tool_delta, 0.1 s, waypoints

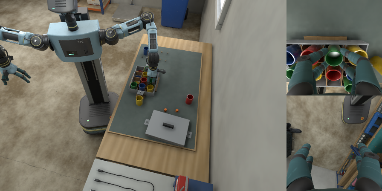R -775 903 803, 0 100 0, 99 0 15, 112, tips 19 -66 131, 19 66 131, -19 66 131, -19 -66 131. L 70 1057 938, 0 100 0, -23 0 -97, 26, tips 19 20 131, 19 -22 131, -19 -21 131, -19 20 130. Base. Camera 1135, 1 80 61, 100 -1 0

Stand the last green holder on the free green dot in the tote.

R500500500 L500500502500501501486t500500500i500501500m500501500r500499500 B499499500
